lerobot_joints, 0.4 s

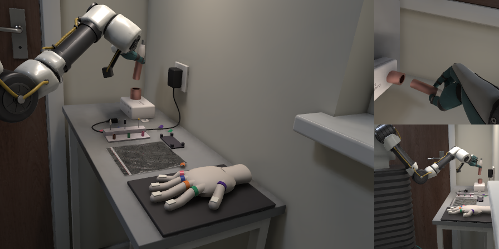R joints 31 2 96 40 -60 -99, 676 -151 181, 88 -7 -46, 14 98 12, 9, tips 15 30 124, 15 62 126, 7 45 63, -10 42 56, -22 42 51. Torso joints 330. Base. Camera -149 -781 345, 83 44 -34, 49 -87 9
{"j1.pos": 30.7, "j2.pos": 2.0, "j3.pos": 95.6, "j4.pos": 40.2, "j5.pos": -60.3, "j6.pos": -99.3, "grip.pos": 9, "thumb_x.pos": 15.3, "thumb_y.pos": 29.5, "thumb_z.pos": 124.1, "index_x.pos": 15.3, "index_y.pos": 61.9, "index_z.pos": 125.5, "middle_x.pos": 6.8, "middle_y.pos": 45.0, "middle_z.pos": 62.9, "ring_x.pos": -9.7, "ring_y.pos": 42.1, "ring_z.pos": 56.1, "little_x.pos": -21.8, "little_y.pos": 41.8, "little_z.pos": 50.8, "t1.pos": 330.0, "forward.pos": 0.0, "left.pos": 0.0, "turn_left.pos": 0.0}

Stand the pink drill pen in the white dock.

{"j1.pos": 32.3, "j2.pos": 1.5, "j3.pos": 90.0, "j4.pos": 44.4, "j5.pos": -61.0, "j6.pos": -114.3, "grip.pos": 0, "thumb_x.pos": 16.5, "thumb_y.pos": 44.6, "thumb_z.pos": 119.6, "index_x.pos": 18.4, "index_y.pos": 45.8, "index_z.pos": 119.9, "middle_x.pos": 6.7, "middle_y.pos": 45.0, "middle_z.pos": 62.9, "ring_x.pos": -10.6, "ring_y.pos": 42.0, "ring_z.pos": 56.6, "little_x.pos": -21.5, "little_y.pos": 41.9, "little_z.pos": 50.7, "t1.pos": 330.0, "forward.pos": 0.0, "left.pos": -0.1, "turn_left.pos": 0.0}
